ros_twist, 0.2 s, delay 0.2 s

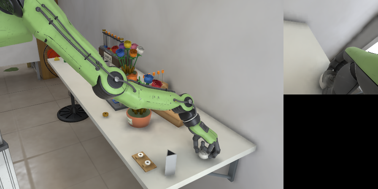R 458 -598 866, 0 0 -100, 26 -97 0, 35, tips 15 21 124, 24 72 125, 6 71 125, -10 41 59. Base. Camera -286 -899 1492, 69 57 -45, 65 -76 2

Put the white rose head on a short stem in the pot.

twist: {linear: {x: 0.058, y: 0.087, z: 0.195}, angular: {x: -0.06, y: 0.08, z: -0.04}}
gripper: {position: 0.020}
thumb: {thumb_x: 0.000, thumb_y: 0.006, thumb_z: 0.000}
index: {index_x: 0.000, index_y: 0.000, index_z: 0.000}
middle: {middle_x: 0.000, middle_y: 0.000, middle_z: 0.000}
ring: {ring_x: 0.000, ring_y: 0.000, ring_z: 0.000}
cmd_vel: {linear: {x: 0.000, y: 0.000}, angular: {z: 0.00}}
